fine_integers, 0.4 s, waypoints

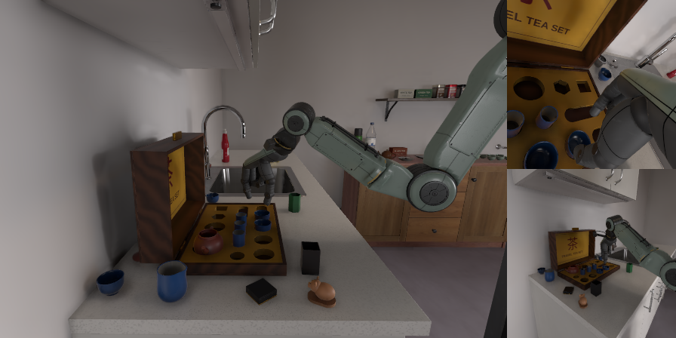R 637 -156 95, 1 1 -100, 72 -69 0, 34, tips 19 19 148, 19 93 150, 8 52 89, -14 48 80. Base. Camera 628 582 354, 3 -97 -23, -100 -3 0
63722,-15551,9481,-28875,-12289,-210,3409,1928,1936,14829,1935,9302,14981,751,5207,8925,-1359,4814,7967,0,0,0

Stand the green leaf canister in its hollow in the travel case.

52097,-26788,10888,-26258,-17215,9,3395,1939,1908,14830,1893,9324,14977,743,5249,8886,-1357,4815,7981,1,0,1
